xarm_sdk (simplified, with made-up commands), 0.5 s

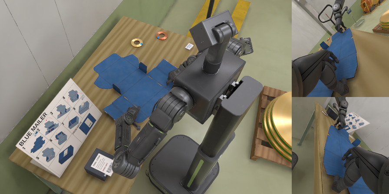R 327 -175 8, 8 19 -98, 38 90 20, 31, tips 12 9 91, 13 69 91, 5 37 63, -8 34 55, -18 33 50. L 332 150 8, 7 -19 -98, -35 91 -21, 31, tips 12 -9 91, 13 -69 91, 5 -36 63, -9 -34 56, -18 -33 50. Base. Camera -200 662 1328, 37 -41 -83, -74 -68 1
right.set_servo_cartesian([327.1, -174.6, 8.2, 168.2, 0.0, 157.3])
right.set_gripper_position(332)
right.move_thumb(11.7, 8.6, 91.1)
right.move_index(13.0, 68.7, 91.4)
right.move_middle(5.4, 36.5, 62.6)
right.move_ring(-8.2, 33.6, 55.5)
right.move_little(-18.0, 32.8, 50.1)
left.set_servo_cartesian([331.7, 149.9, 8.0, -168.1, 0.0, -159.0])
left.set_gripper_position(331)
left.move_thumb(11.9, -8.7, 91.1)
left.move_index(13.3, -68.8, 91.5)
left.move_middle(5.4, -36.4, 62.6)
left.move_ring(-8.6, -33.6, 55.6)
left.move_little(-18.0, -32.9, 50.1)
base.move(0.0, 0.0, 0.0)

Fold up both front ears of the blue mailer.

right.set_servo_cartesian([327.9, -145.0, 54.9, 168.2, -0.2, 156.8])
right.set_gripper_position(192)
right.move_thumb(14.6, 12.0, 89.9)
right.move_index(13.0, 68.9, 91.4)
right.move_middle(5.5, 36.5, 62.7)
right.move_ring(-8.3, 33.1, 55.5)
right.move_little(-18.2, 32.8, 50.5)
left.set_servo_cartesian([330.7, 120.8, 54.4, -168.1, -0.3, -158.6])
left.set_gripper_position(194)
left.move_thumb(13.3, -10.8, 90.6)
left.move_middle(5.5, -36.4, 62.7)
left.move_ring(-8.7, -33.7, 55.7)
left.move_little(-17.3, -32.9, 49.6)
base.move(-0.2, 0.2, 0.0)
